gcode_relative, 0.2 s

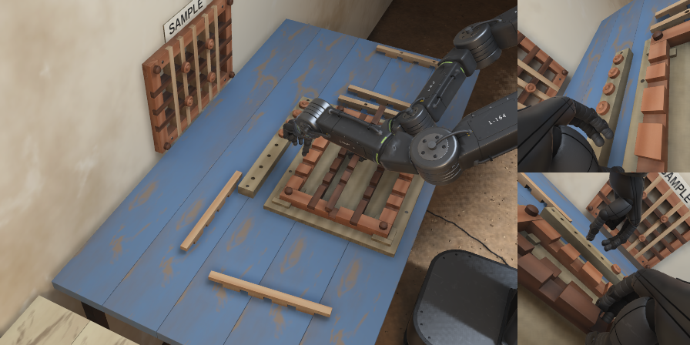R 490 168 63, 19 -3 -98, 98 -1 19, 13, tips 13 25 105, 21 51 106, 5 51 105, -9 36 47, -19 35 43. L 622 229 87, 0 0 -100, -71 71 0, 30, tips 13 -18 105, 20 -61 106, 5 -61 105, -9 -33 56, -18 -33 50. Base. Camera 235 1277 1102, 31 -64 -71, -89 -45 1

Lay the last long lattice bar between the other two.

T1 G91 G1 X0.1 Y-0.4 Z-2.0 A1.5 B-0.8 C0.5 S0.4
T2 G91 G1 X0.0 Y0.0 Z0.0 A0.0 B0.0 C0.0 S30.7
